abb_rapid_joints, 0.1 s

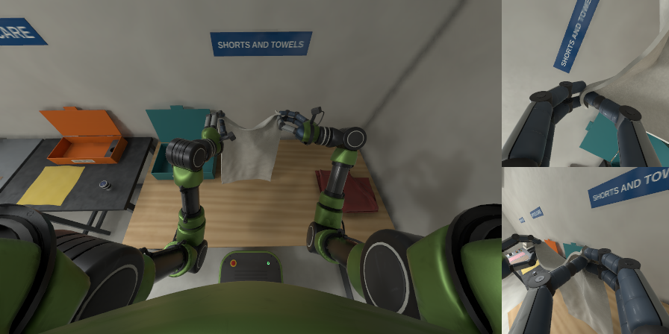R joints 14 12 120 98 -94 53, 571 -107 522, 70 71 -9, 69 -70 -17, 0, tips 0 -6 141, 12 7 144, -12 5 144. L joints -12 5 144 9 -99 20, 569 108 521, 99 -13 -3, -7 -34 -94, 0, tips 0 5 141, 12 -7 144, -12 -6 143. Torso joints 746. Base. Head 0 58. Camera 101 -1 938, 53 0 -85, 0 -100 0
T_ROB_R: MoveAbsJ [13.8,11.6,120.4,97.5,-94.4,53.3], vmax, fine, tool0;
T_ROB_R: g_MoveTo 0.0;
T_ROB_R: Set_thumb [0.0,-5.8,141.3];
T_ROB_R: Set_index [11.5,7.0,144.3];
T_ROB_R: Set_middle [-11.5,5.4,143.9];
T_ROB_L: MoveAbsJ [-12.3,5.2,144.4,9.3,-98.8,20.2], vmax, fine, tool0;
T_ROB_L: g_MoveTo 0.0;
T_ROB_L: Set_thumb [0.0,4.5,141.0];
T_ROB_L: Set_index [11.5,-7.4,144.0];
T_ROB_L: Set_middle [-11.5,-5.5,143.4];
Set_torso [746.3];
Set_base [0.0,0.0,0.0];
Set_head [0.0,58.0];

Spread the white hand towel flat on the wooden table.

T_ROB_R: MoveAbsJ [12.6,15.1,115.5,96.6,-93.6,51.8], vmax, fine, tool0;
T_ROB_R: Set_thumb [0.0,13.4,130.1];
T_ROB_R: Set_index [11.5,-9.3,135.8];
T_ROB_R: Set_middle [-11.5,-9.9,136.0];
T_ROB_L: MoveAbsJ [-10.5,8.3,140.2,10.7,-97.9,19.1], vmax, fine, tool0;
T_ROB_L: Set_thumb [0.0,-13.6,130.3];
T_ROB_L: Set_index [11.5,9.3,135.9];
T_ROB_L: Set_middle [-11.5,8.9,135.9];
